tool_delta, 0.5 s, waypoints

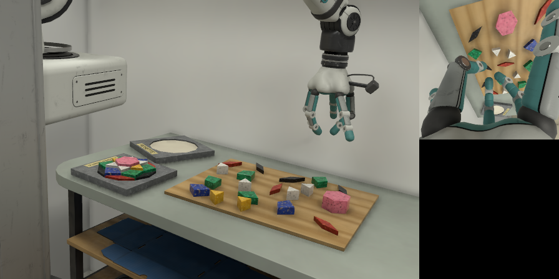R 292 242 1010, -1 100 0, -99 -1 12, 23, tips 0 -21 145, 112 -37 130, 11 15 145, -11 15 145, -112 -37 130. Base. Camera 416, 2 27 96, 100 -7 0

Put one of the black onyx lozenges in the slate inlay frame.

R491428600501500483505t500499501i501500498m502503501r498503501l499500499 B500500500
